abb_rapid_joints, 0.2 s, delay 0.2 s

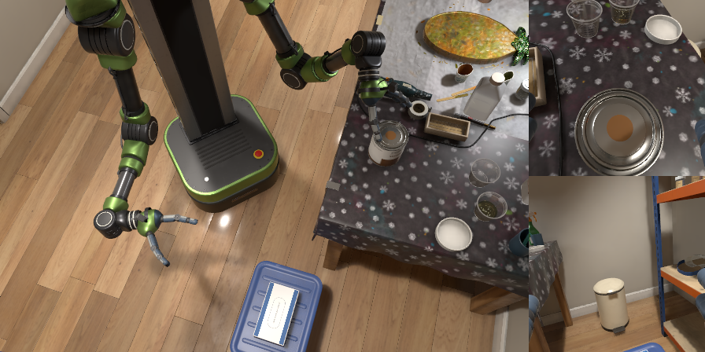R joints 37 8 88 93 -107 9, 586 -307 809, 86 51 -1, 51 -86 -5, 126, tips 0 -75 146, 12 74 147, -12 74 147. L joints 30 20 125 46 -100 94, 594 418 941, 65 28 -71, 40 -91 0, 126, tips 0 75 145, 12 -74 147, -12 -74 147. Torso joints 436. Camera 1099 -182 2097, -41 14 -90, 45 89 -7
T_ROB_R: MoveAbsJ [36.9,8.1,87.5,93.2,-107.2,8.8], vmax, fine, tool0;
T_ROB_R: g_MoveTo 126.1;
T_ROB_R: Set_thumb [0.0,-74.8,145.6];
T_ROB_R: Set_index [11.5,73.7,146.7];
T_ROB_R: Set_middle [-11.5,73.6,146.7];
T_ROB_L: MoveAbsJ [30.4,20.3,124.8,45.5,-100.0,93.8], vmax, fine, tool0;
T_ROB_L: g_MoveTo 126.1;
T_ROB_L: Set_thumb [0.0,75.2,145.4];
T_ROB_L: Set_index [11.5,-74.1,146.5];
T_ROB_L: Set_middle [-11.5,-74.1,146.5];
Set_torso [436.4];

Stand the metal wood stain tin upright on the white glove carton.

T_ROB_R: MoveAbsJ [37.0,8.1,87.5,93.2,-107.2,8.7], vmax, fine, tool0;
T_ROB_L: MoveAbsJ [29.1,16.1,122.5,43.6,-94.6,90.0], vmax, fine, tool0;
